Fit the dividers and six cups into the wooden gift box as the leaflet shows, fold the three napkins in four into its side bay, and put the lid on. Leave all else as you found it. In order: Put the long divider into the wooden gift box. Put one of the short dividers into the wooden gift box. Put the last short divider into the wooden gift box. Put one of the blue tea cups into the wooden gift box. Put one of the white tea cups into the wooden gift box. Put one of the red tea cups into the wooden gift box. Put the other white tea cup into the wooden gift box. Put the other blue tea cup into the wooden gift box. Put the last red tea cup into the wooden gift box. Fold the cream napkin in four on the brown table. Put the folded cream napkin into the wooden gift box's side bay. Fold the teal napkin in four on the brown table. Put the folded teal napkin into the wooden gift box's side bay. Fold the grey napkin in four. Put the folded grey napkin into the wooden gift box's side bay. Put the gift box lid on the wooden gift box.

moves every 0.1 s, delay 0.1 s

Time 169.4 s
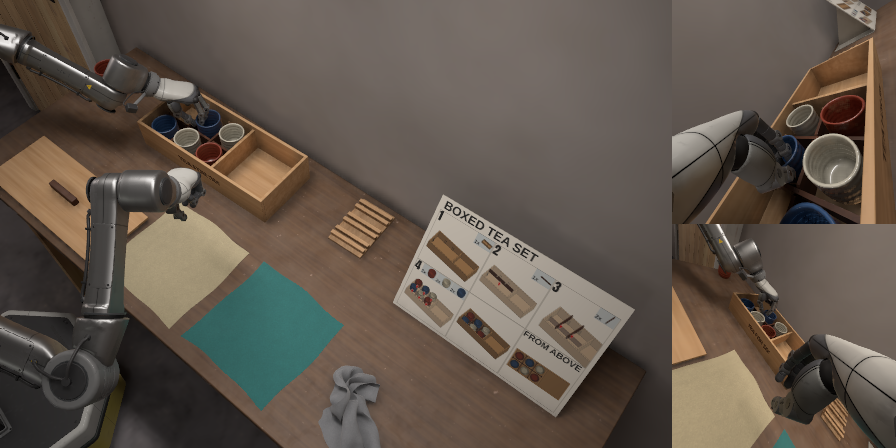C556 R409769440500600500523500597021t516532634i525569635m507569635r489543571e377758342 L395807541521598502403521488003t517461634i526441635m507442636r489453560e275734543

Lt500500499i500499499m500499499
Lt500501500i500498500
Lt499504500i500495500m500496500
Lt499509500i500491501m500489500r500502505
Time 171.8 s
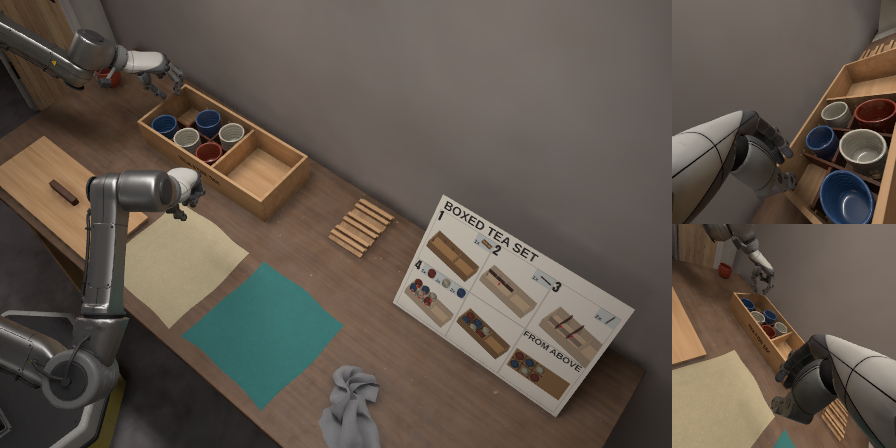C556 R409769440500600500523500597021t516532634i525569635m507569635r489543571e377758342 L375790554520598508409521465020t516468634i526431636m507431635r489456571e256721553

L471500517500491500500e480500509
L470501517500490500500e481500508
L470500517500490501500
L471500517500490501500
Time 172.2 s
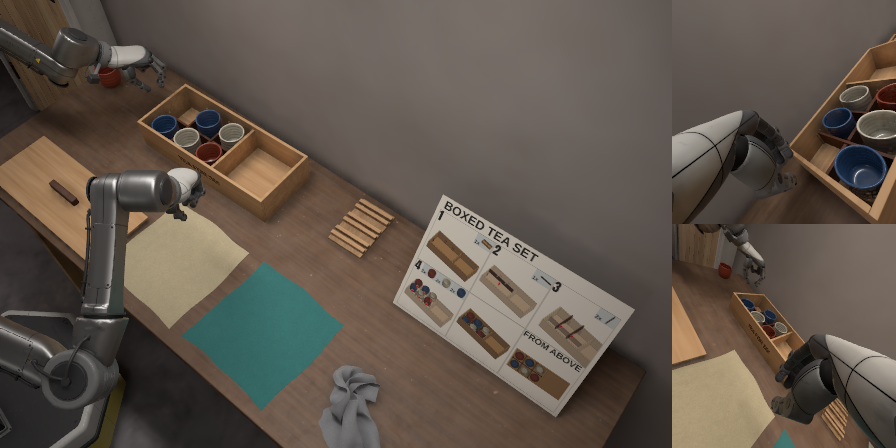C556 R409769440500600500523500597021t516532634i525569635m507569635r489543571e377758342 L362790561519598511415522452020t516468634i526431636m507431635r489456571e246721558

L471500517499490500500
L471500518500490500500
L471500518500490500500
L471501517500490501500e484496503
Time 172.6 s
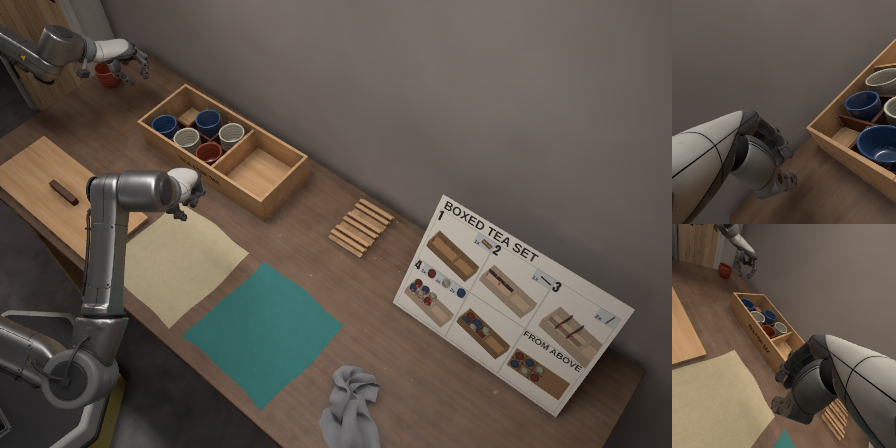C556 R409769440500600500523500597021t516532634i525569635m507569635r489543571e377758342 L350791569517598513424522439020t516468634i526431636m507431635r489456571e236721561

L471500517500490501500
L471499517500490500500
L470500517500490500500
L471500517500490501500
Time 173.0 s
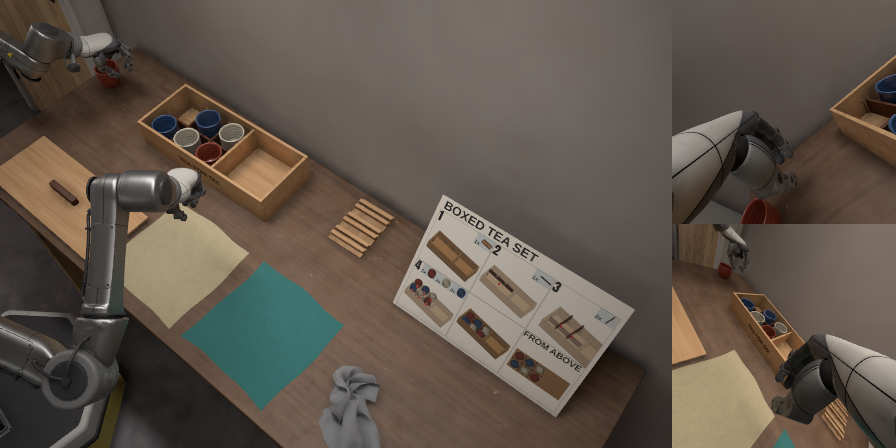C556 R409769440500600500523500597021t516532634i525569635m507569635r489543571e377758342 L338791577515598516434522428020t516468634i526431636m507431635r489456571e227720562

L471500517500490501500e486496501
L471500517500490500500
L471500517500490500500
L472501517500491500500
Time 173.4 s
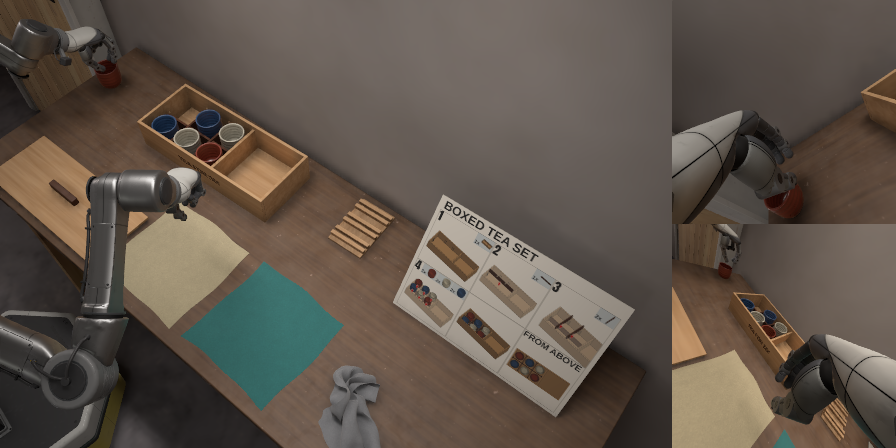C556 R409769440500600500523500597021t516532634i525569635m507569635r489543571e377758342 L325791585513598517445521419020t516468634i526431636m507431635r489456571e219719563

L475506515500492501500
L479511512500493501500
L485517508500496500500e498507501
L491522504
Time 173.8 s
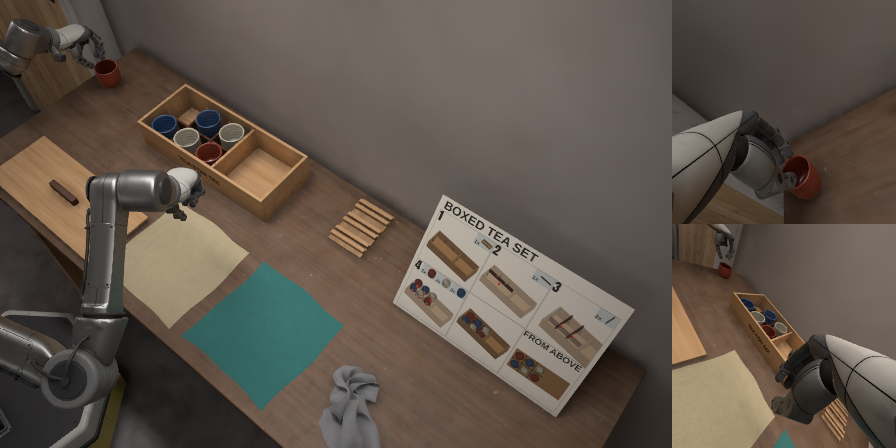C556 R408769440500600500523500597021t516532634i525569635m507569635r489543571e377759342 L317796590510598518453521414020t516468634i526431636m507431635r489456571e214721563

L494520502
L496514501
L498507499
hold
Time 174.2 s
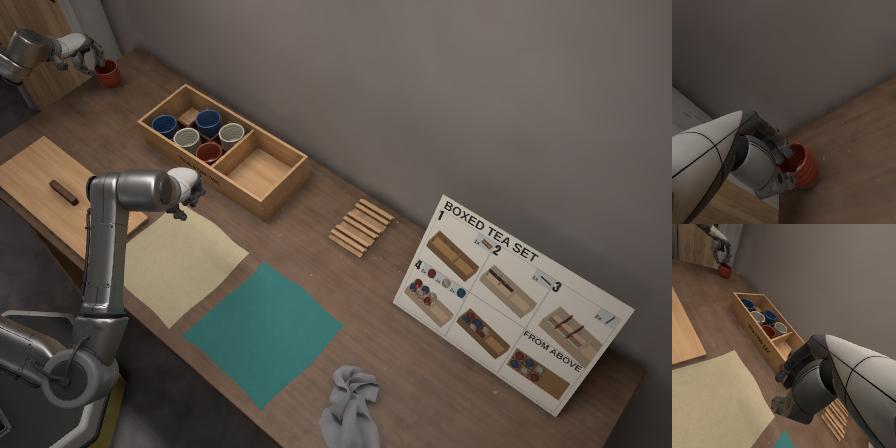C556 R408769440500600500523500597021t516532634i525569635m507569635r489543571e377759342 L315803591511598518453521414020t516468634i526431636m507431635r489456571e214725564

hold
L499499500
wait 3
L500499500
hold
hold
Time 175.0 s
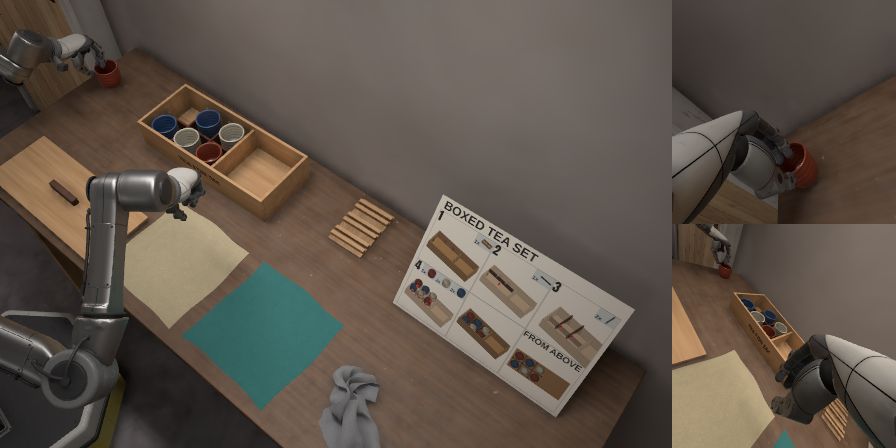C556 R408769440500600500523500597021t516532634i525569635m507569635r489543571e377759342 L315803591511598518453521414020t516468634i526431636m507431635r489456571e214725564

hold
L499501499
L499504499
L499507500
L499508500
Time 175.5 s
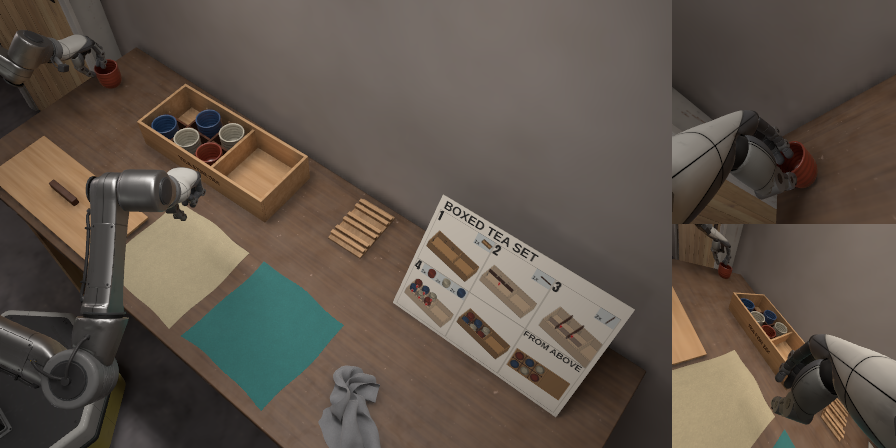C556 R408769440500600500523500597021t516532634i525569635m507569635r489543571e377759342 L315804591510598518453521414020t516468634i526431636m507431635r489456571e215726564

L499509500
L499509500
L499507499
L499504499
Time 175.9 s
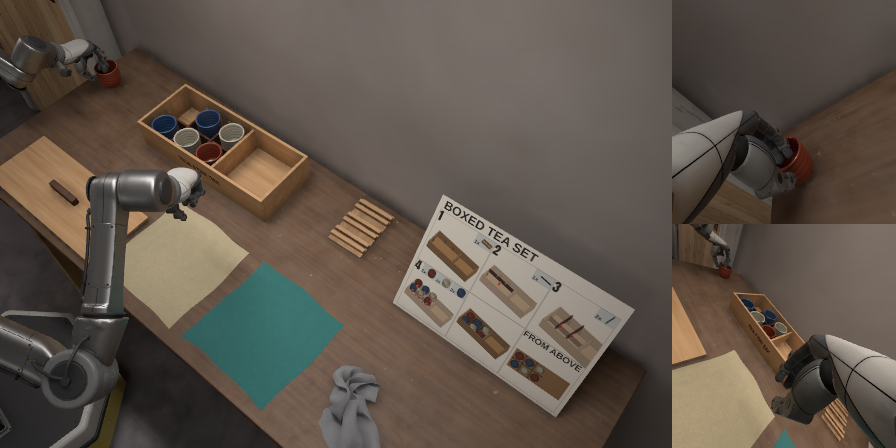C556 R409769440500600500523500597021t516532634i525569635m507569635r489543571e377759342 L315808591510598518453521414020t516468634i526431636m507431635r489456571e215729564

hold
L499500499
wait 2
L499499500t500498500i500502500m499502500
Lt501495500i500506500m499505500
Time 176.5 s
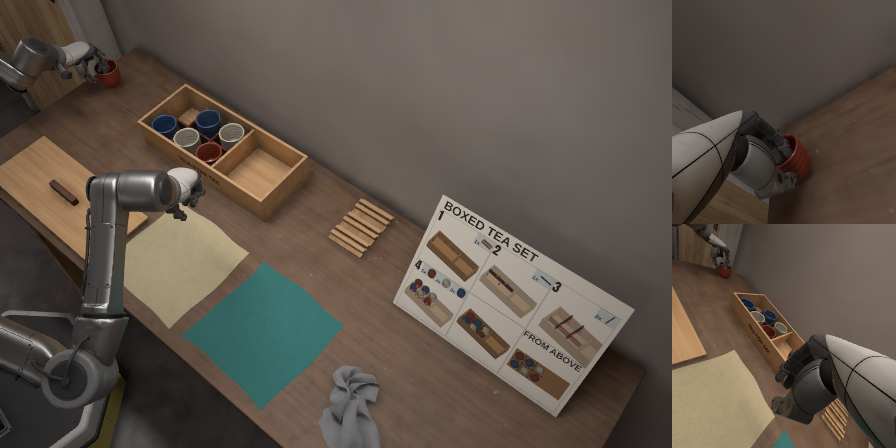C556 R409769440500600500523500597021t516532634i525569635m507569635r489543571e377759342 L315809591510598518453521414019t516467634i526431636m507431635r489456571e215729564

hold
Lt501495500i499506500m500505500
Lt501496500i499506500m500505500
Lt501496500i500506500m500505500
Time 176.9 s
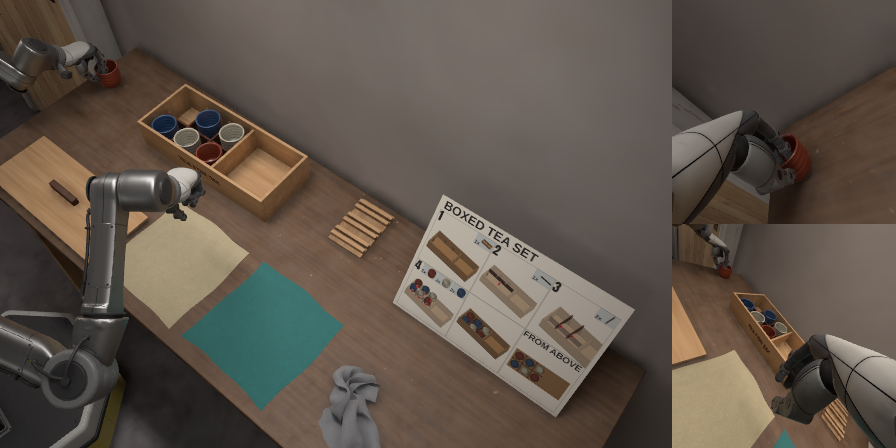C556 R409769440500600500523500597021t516532634i525569635m507569635r489543571e377759342 L315809591511598518453521414005t517461634i525440636m507438635r489456571e215729564

Lt501496500i500506500m500505500
Lt500497499i500503499m500501499
Lt501488496i498506497m500504497r500500498
Lt502480492i498509495m500507495r500500497
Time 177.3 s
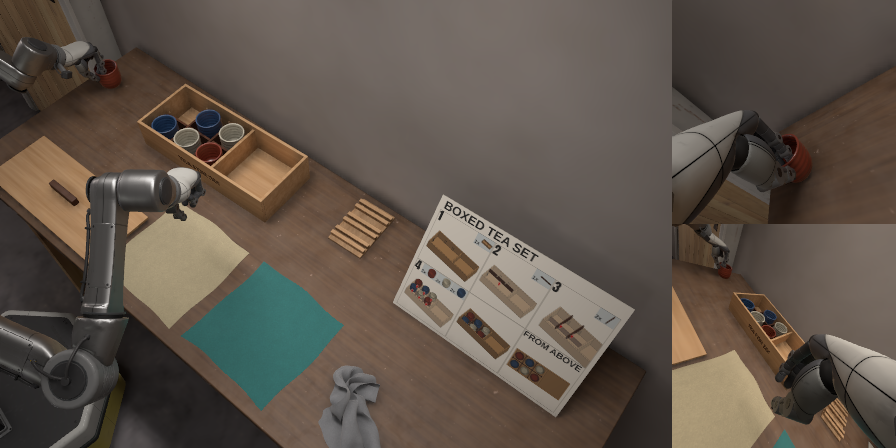C556 R409769440500600500523500597021t516532634i525569635m507569635r489543571e377759342 L315809591510598518453521414003t517460634i526442636m507439635r489456571e215729564

Lt502479491i498510495m499510495r500500497
Lt502480492r500500497
Lt502480492i497511496r500500497
Lt502480492r500500497
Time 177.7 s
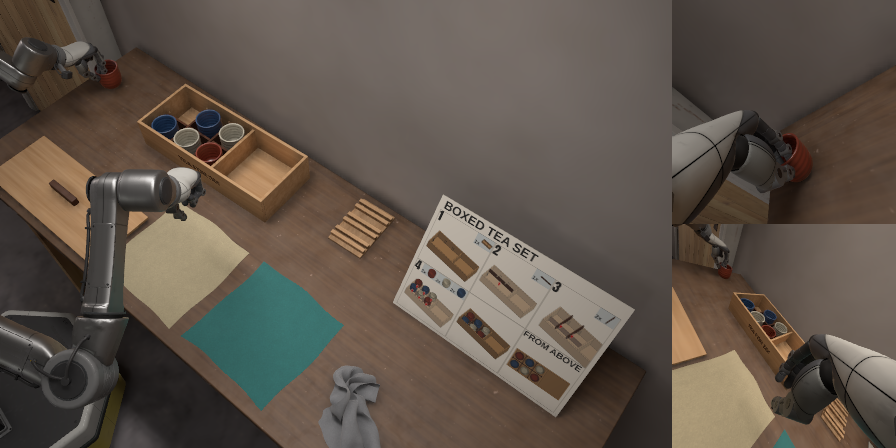C556 R409769440500600500523500597021t516532634i525569635m507569635r489543571e377759342 L315809591510598518453521414001t517458634i526442635m506440635r489456566e215730564

Lt502480492r500500497
Lt502480492r500499497
L499494499t502480492r500499497
L499488499t502480492r500499497
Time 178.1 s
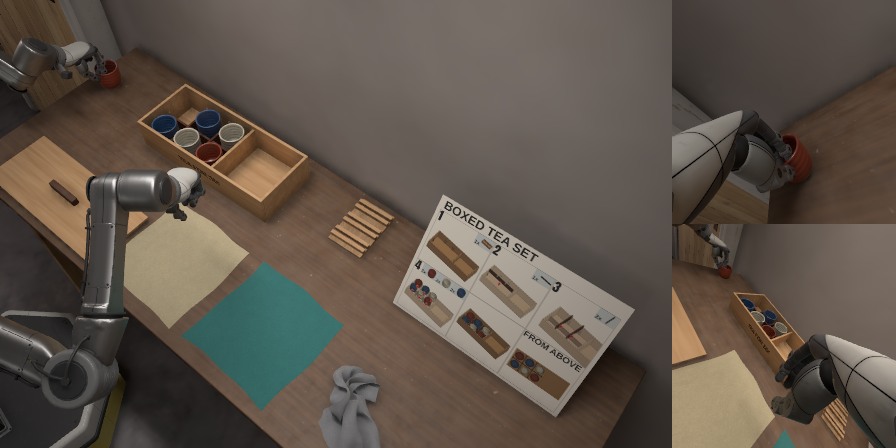C556 R409769440500600500523500597021t516532634i525569635m507569635r489543571e377759342 L315808591510598518453521414001t517458634i526442636m506440635r489455562e215729564

L499481500t502480492r500499498e502486498
L499475500t502480493e500484498
L499471500t502480493r500499499e497486498
L499469499t502480492e499484497
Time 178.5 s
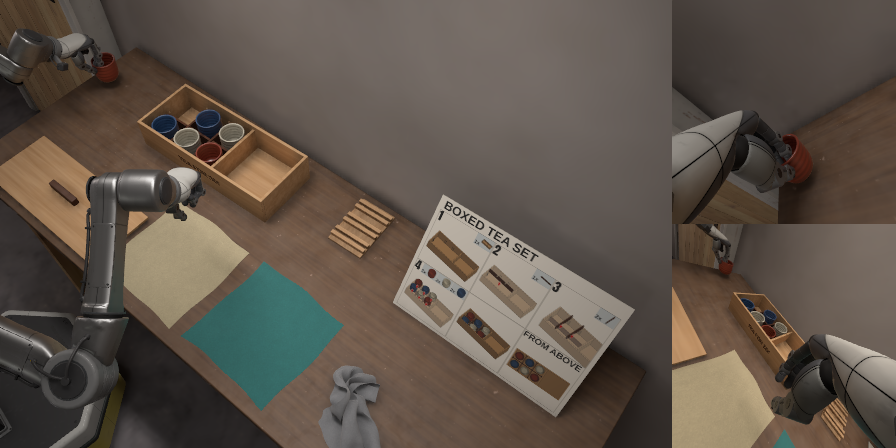C556 R409769440500600500523500597021t516532634i525569635m507569635r489543571e377758342 L315799591511598518453521414001t517458634i526442636m506440635r489454561e214723564

L499469499t502480492e498485497
L499469500t502480492e498486497
L500471499t502480492
L503474497500499500500t502480492
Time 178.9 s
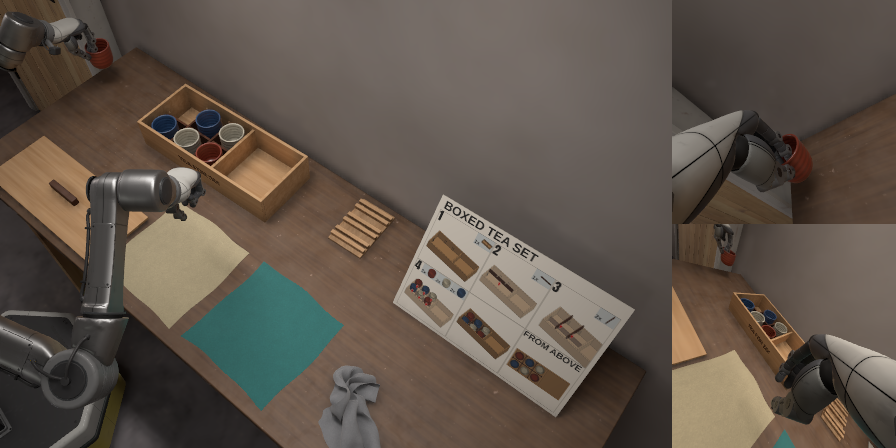C556 R408769440500600500523500597021t516532634i525569635m507569635r489543571e377758342 L316785591511598518453521414001t517458634i526442636m506440635r489454560e211716562

L507478494500498500500t501480492
L512483492500497501500t501480492
L517489489500496500500t501480492
L521494486500494500500t501480492
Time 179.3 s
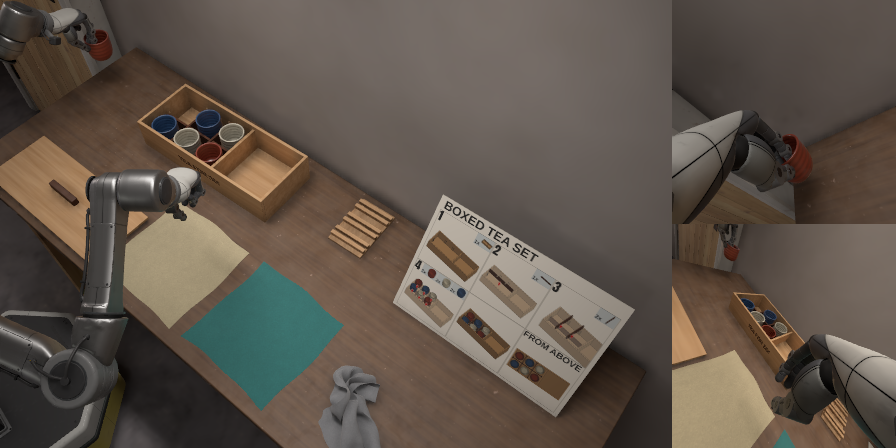C556 R409769440500600500523500597021t516532634i525569635m507569635r489543571e377758342 L321779588510598518457521412001t517458634i526442636m506440635r489454560e217713561

L523496485501494500500t501480492e536496496
L524498484501494500500t501480492
L524498483500494500500t501480492
L524498484500494500500t501480492
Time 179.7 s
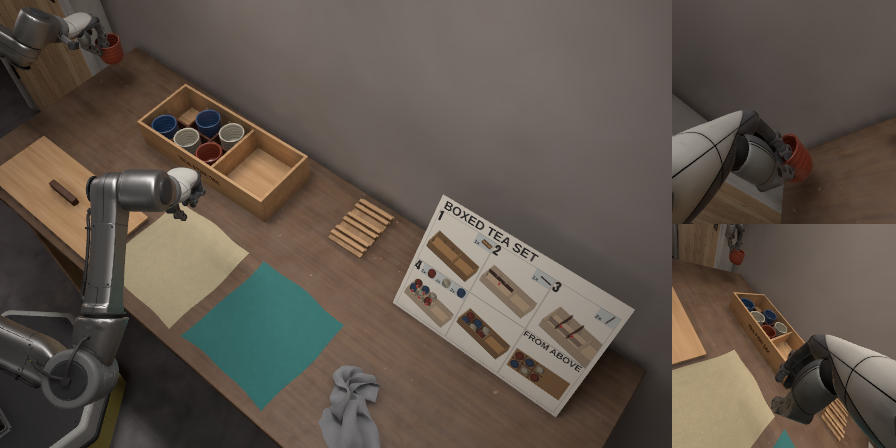C556 R409769440500600500523500597021t516532634i525569635m507569635r489543571e377758342 L331779581508598519465521408001t517458634i526442636m506440635r489454560e231712560

L525499484501494500500t501480492
L524499485501494500500t501480492
L524499484500494500500t501480492e535502489
L524498484500494500500t501480492e536501487
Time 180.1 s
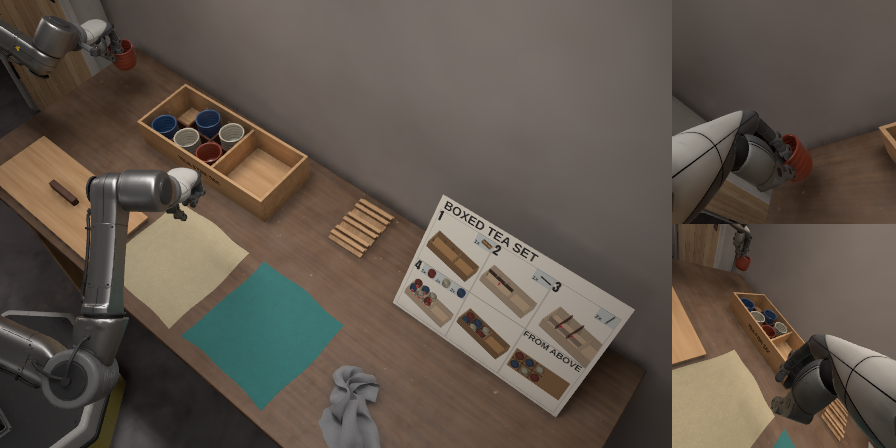C556 R409769440500600500523500597021t516532634i525569635m507569635r489543571e377758342 L342779574506598520474521406001t517458634i526442636m506440635r489454560e246713556

L524498484500494500500t501480492e537502485
L524498484500494499500t501480492e534504485
L524499484501494499500t501480492e533506484
L524498485501494500500t501480492e534506482
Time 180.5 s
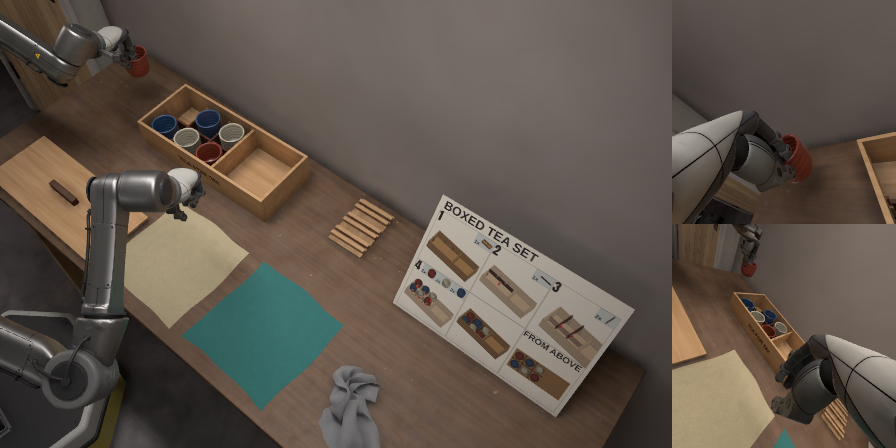C556 R409769440500600500523500597021t516532634i525569635m507569635r489543571e377758342 L354779567504598520483521404001t517458634i526442636m506440635r489454560e260714549

L524498485500494500500t501480492e534506480
L524498484500494500500t501480492i497512495
L524498484501494500500t501480492
L524498484501495499500t501480492
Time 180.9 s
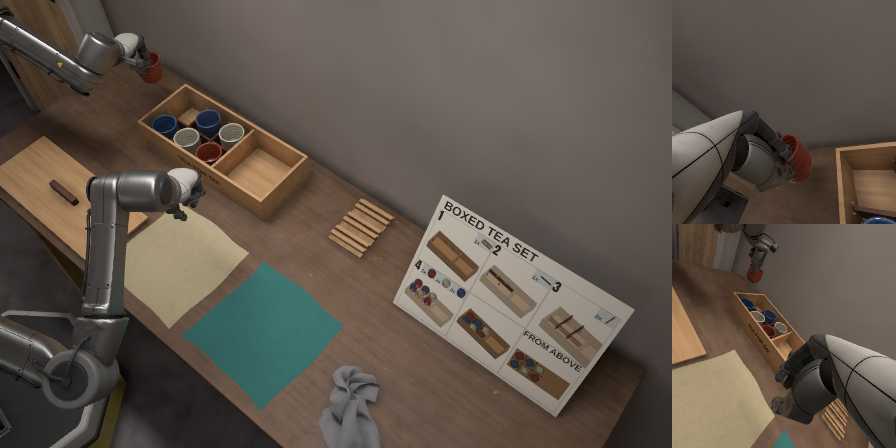C556 R409769440500600500523500597021t516532634i525569635m507569635r489543571e377758342 L365779561501598520492520402001t517458634i526442636m506440635r489454560e274716540

L524498484501495499500t501480492
L523499485500494500500t501480492
L524499485500494500500t501480492m500509496e532511467
L524499484501494499500t501480492e530512465
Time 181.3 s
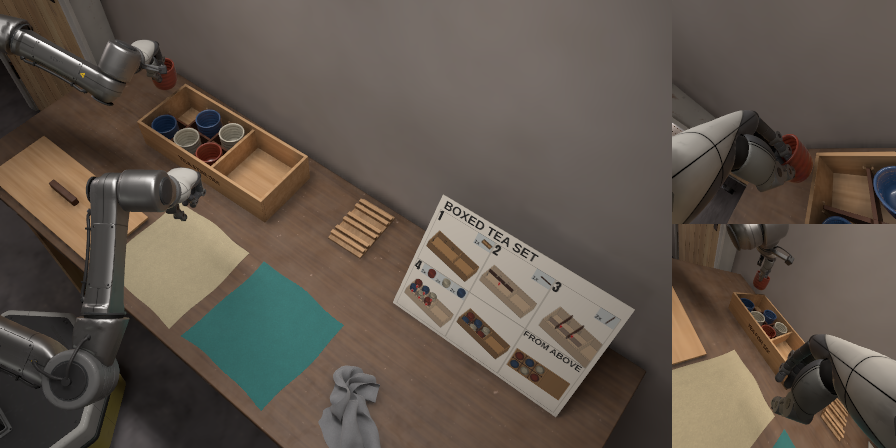C556 R409769440500600500523500597021t516532634i525569635m507569635r489543571e377758342 L376779554499598520501520402001t517458634i526442636m506440635r489454560e287720528

L522500485501494499500t501480492e530515463
L518503487501495499500t501481492
L513510491501497499500t501481492
L507517495501498500500t501481492
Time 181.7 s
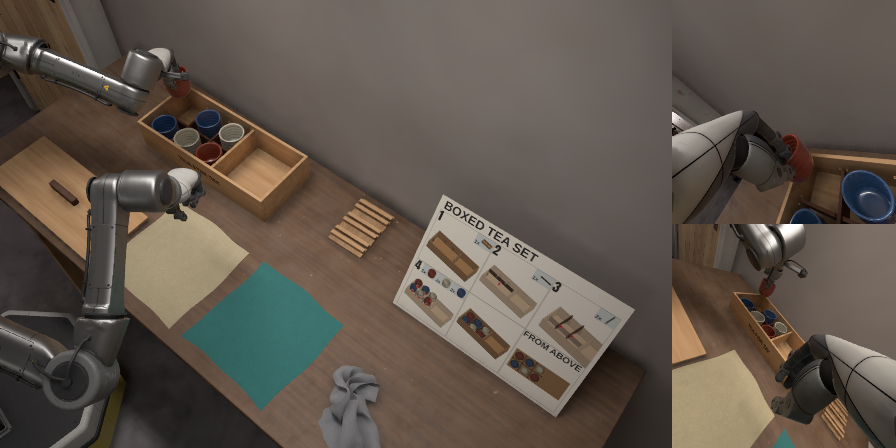C556 R409769440500600500523500597021t516532634i525569635m507569635r489543571e377758342 L385781548498598520508520402001t517458634i526442636m507440635r489454560e297726515

L502521498t501480492
L500522499t501480492
L498518500t501481492
L497512499t501481492
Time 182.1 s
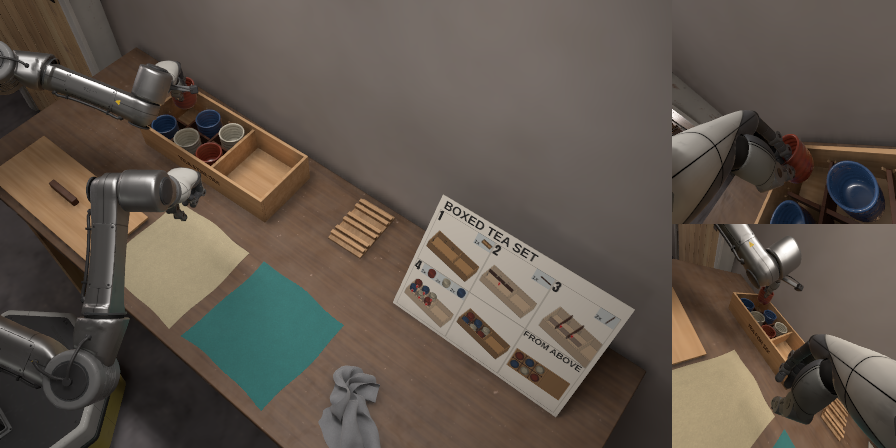C556 R409769440500600500523500597021t516532634i525569635m507569635r489543571e377758342 L386790548498598521509521403001t517458634i526442636m507440635r489454560e299733512

L497505499t501481492
Lt501481492
L498499500t501481492
Lt501481492
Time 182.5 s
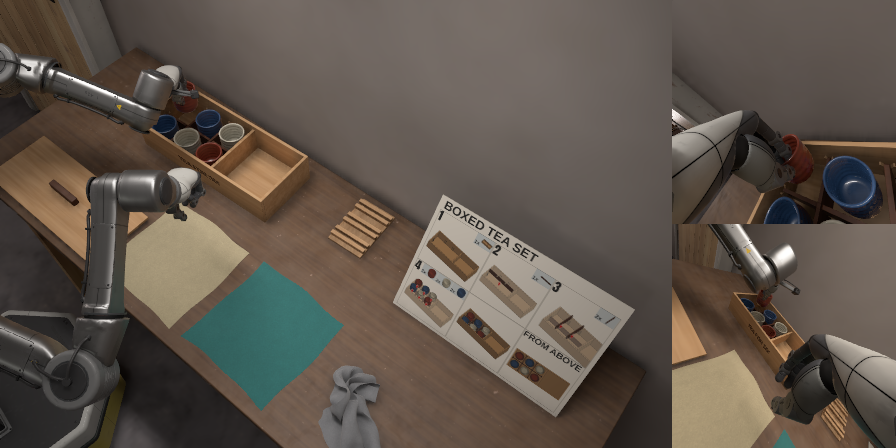C556 R409769440500600500523500597021t516532634i525569635m507569635r489543571e377758342 L386792548498598521509521403001t517458634i526442635m507440635r489454560e299734513

Lt501481492
Lt501481492
Lt501481492
Lt501481492
Lt501481493
Lt501481493
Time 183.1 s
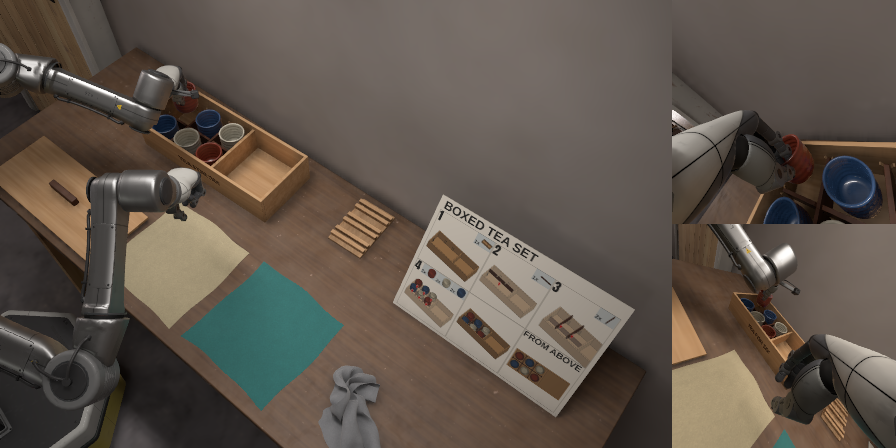C556 R409769440500600500523500597021t516532634i525569635m507569635r489543571e377758342 L386792548498598521509521403001t517458633i526442635m507440635r489454560e299735513

L498500499t501481493
L497502499t501480492
L497506499t501480492
L497508500t501480492
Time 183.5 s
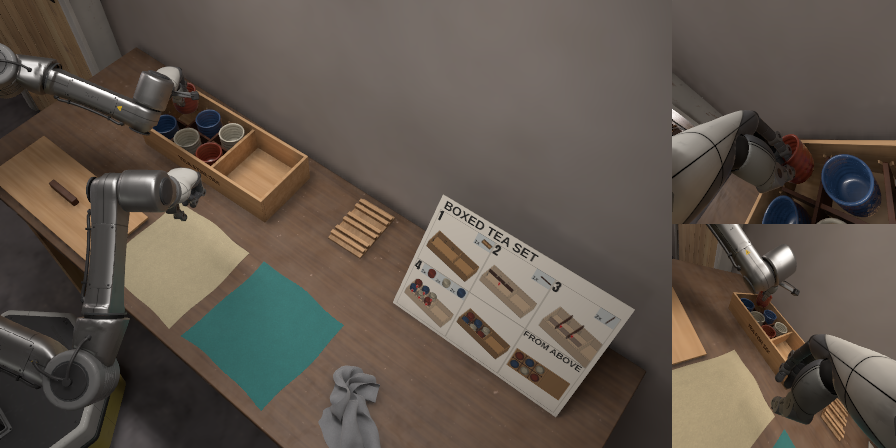C556 R409769440500600500523500597021t516532634i525569635m507569635r489543571e377758342 L386795547498598521509521403001t517458634i526442635m507440635r489454560e299736513

L497510499t501480492
L497510499t501480492
L497511500t501480492
L498511500t501480492m499510495e503507495
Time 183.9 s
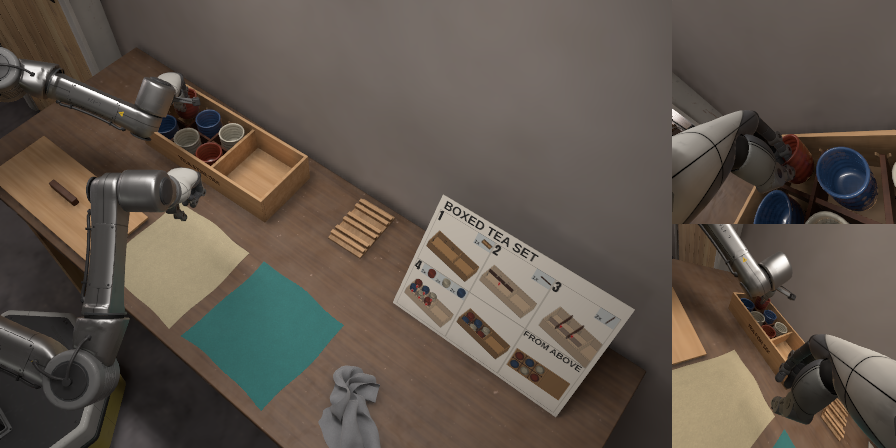C556 R409769440500600500523500597021t516532634i525569635m507569635r489543571e377758342 L386799547498598521509521403001t517458634i526442635m507440635r489454560e299739513

L498511500t501480492
L498509499t501480492
L498509500t501480492
L498509500t501480492
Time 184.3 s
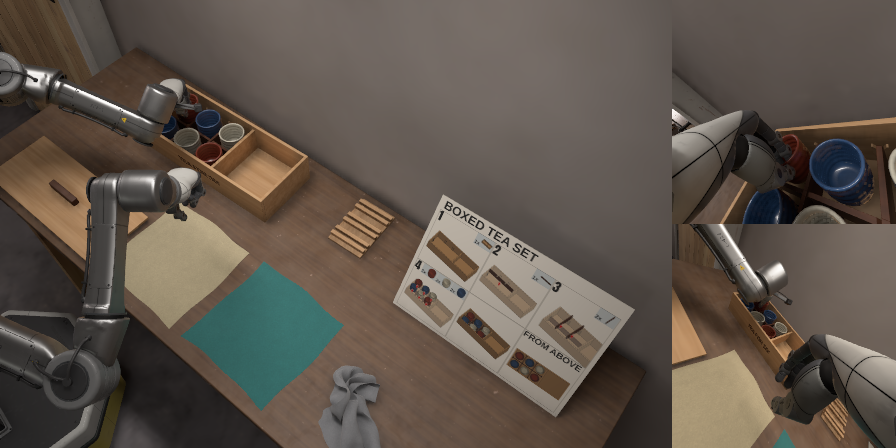C556 R409769440500600500523500597021t516532634i525569635m507569635r489543571e377759343 L386805547498598521509521403001t517458634i526442635m507440635r489454560e300741511

L497508500t501480492
L497505500t501480492
Lt501480492
Lt501480492
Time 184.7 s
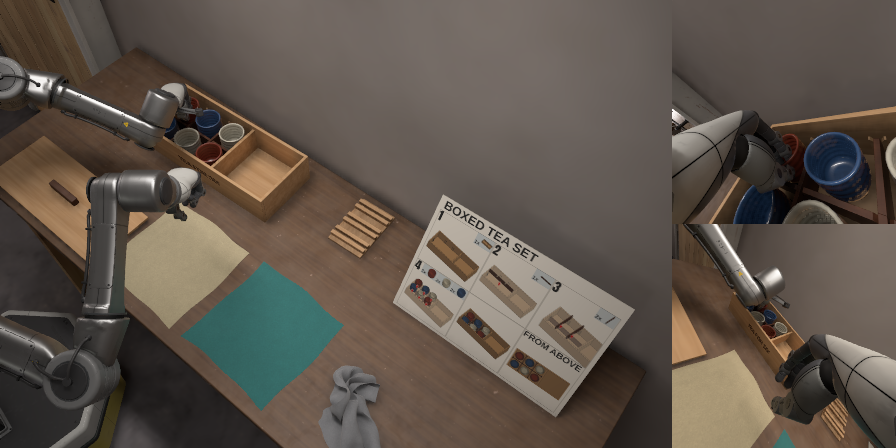C556 R409769440500600500523500597021t516532634i525569635m507569635r489543571e377759343 L386807547498598521509521403001t517458634i526443635m507440635r489454560e300743511

Lt501480493
Lt501480492
Lt501480492
Lt501480492
Lt501480492
L497498499t501480492
Lt501480492
L497499500t501480492
L497499500t501480492
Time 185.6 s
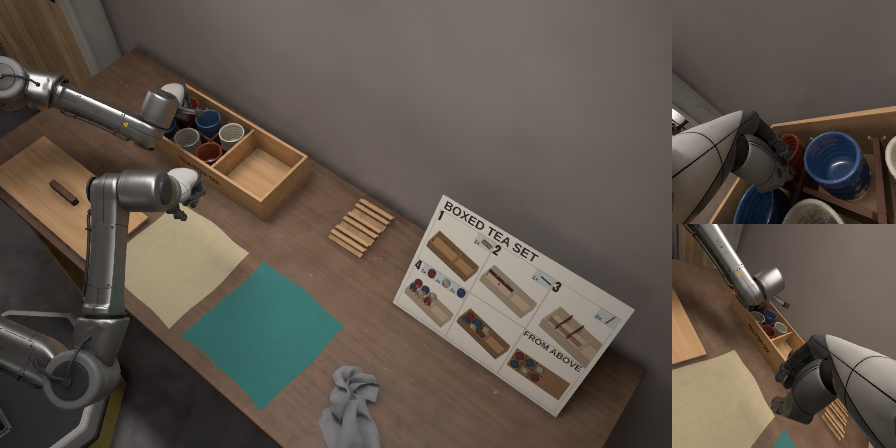C556 R409769440500600500523500597021t516532634i525569635m507569635r489543571e377759343 L386807547498598521509521403001t517459634i526443635m507440635r489454560e300743511

Lt501480492
Lt500489497i498506498m500505498
Lt500499500i500501500m500501500
Lt500501500i500499500m500499500
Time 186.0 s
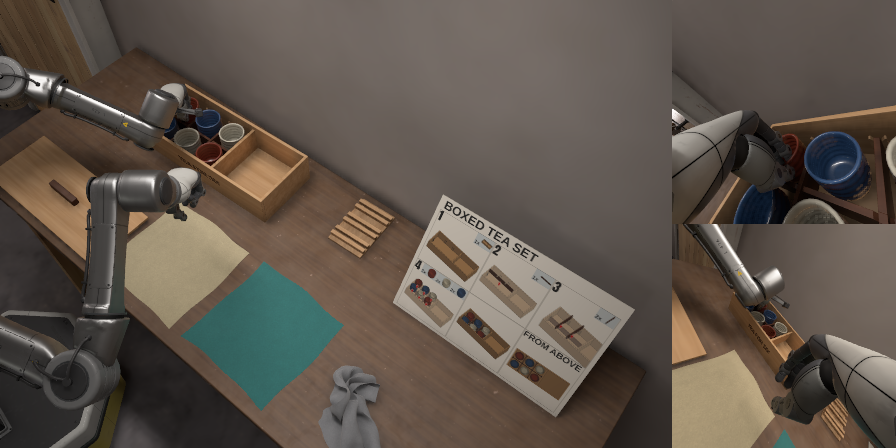C556 R409769440500600500523500597021t516532634i525569635m507569635r489543571e377759343 L386807547498598521509521403002t517459634i525442636m507440635r489454560e300743511

hold
Lt500500499i500499499m500499499
Li500499500m500499500
Lt499504500i500495500m500496500
